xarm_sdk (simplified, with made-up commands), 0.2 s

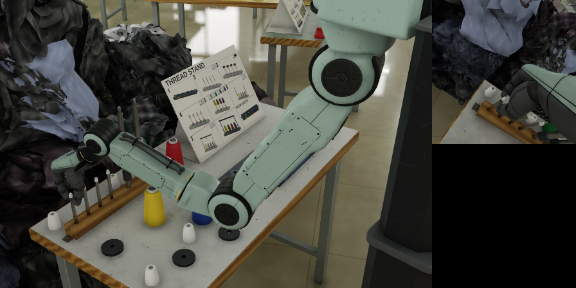R 710 240 882, 7 1 -100, 99 13 7, 9, tips 19 36 149, 21 75 150, 8 53 90, -13 49 80. Camera -336 761 1695, 60 -62 -51, -72 -69 -1
arm.set_servo_cartesian([709.5, 239.9, 881.5, 176.0, -0.1, 97.8])
arm.set_gripper_position(63)
arm.move_thumb(18.9, 36.3, 148.9)
arm.move_index(20.7, 75.5, 150.2)
arm.move_middle(7.9, 52.5, 89.8)
arm.move_ring(-13.4, 48.5, 79.8)

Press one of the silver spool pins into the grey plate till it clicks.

arm.set_servo_cartesian([709.3, 239.1, 878.8, 175.4, -0.2, 97.7])
arm.set_gripper_position(64)
arm.move_thumb(18.9, 36.2, 148.9)
arm.move_index(20.5, 76.0, 150.3)
arm.move_middle(7.9, 52.4, 89.8)
arm.move_ring(-13.1, 48.4, 80.3)
